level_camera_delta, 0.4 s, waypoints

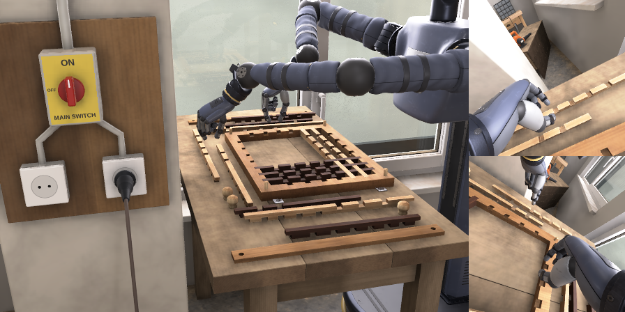R 121 505 1597, -1 100 -7, -99 -2 -11, 10, tips 15 29 124, 15 65 125, 7 43 74, -10 40 66, -21 39 60. L -79 507 1447, -4 97 24, 98 -1 22, 10, tips 15 -28 124, 15 -64 125, 6 -43 74, -10 -40 66, -22 -39 59. Base. Camera 587, -1 37 93, 100 2 0

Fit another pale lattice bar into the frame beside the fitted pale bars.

R494500572498555499501t500500500i499499500m500501500r500500500l500500500 L479534527501500502500t500500500i500500500m500500500r500500500l500499500
